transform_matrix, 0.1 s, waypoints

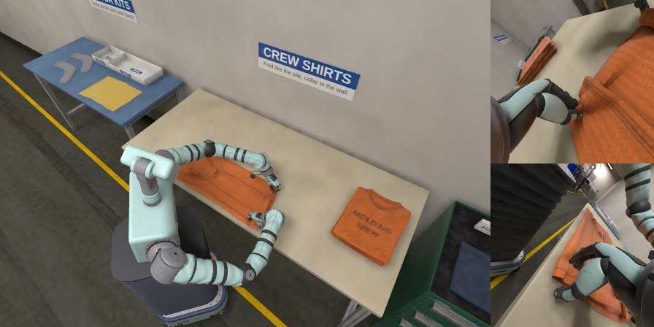R 450 3 15, -5 7 -100, -57 82 9, 52, tips 13 7 104, 18 71 105, 3 72 105. L 602 171 18, 0 0 -100, -64 77 0, 0, tips 13 -32 105, 18 -44 106, 6 -45 106. Base. Camera 275 -651 1317, 13 62 -77, 97 -25 -3
right matrix: -0.819 -0.572 -0.054 0.450 -0.574 0.815 0.074 0.003 0.002 0.091 -0.996 0.015; gripper: 0.052; thumb: 0.013 0.007 0.104; index: 0.018 0.071 0.105; middle: 0.003 0.072 0.105
left matrix: -0.767 -0.642 0.003 0.602 -0.642 0.767 0.001 0.171 -0.002 -0.001 -1.000 0.018; gripper: 0.000; thumb: 0.013 -0.032 0.105; index: 0.018 -0.044 0.106; middle: 0.006 -0.045 0.106
base: 0.000 0.000 0.000

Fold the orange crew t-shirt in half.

right matrix: -0.819 -0.572 -0.053 0.450 -0.574 0.816 0.071 0.002 0.002 0.089 -0.996 0.010; index: 0.018 0.072 0.105; middle: 0.004 0.072 0.105
left matrix: -0.766 -0.642 -0.005 0.602 -0.642 0.766 0.004 0.172 0.002 0.006 -1.000 0.018; thumb: 0.017 -0.064 0.087; index: 0.016 -0.023 0.094; middle: 0.004 -0.032 0.099
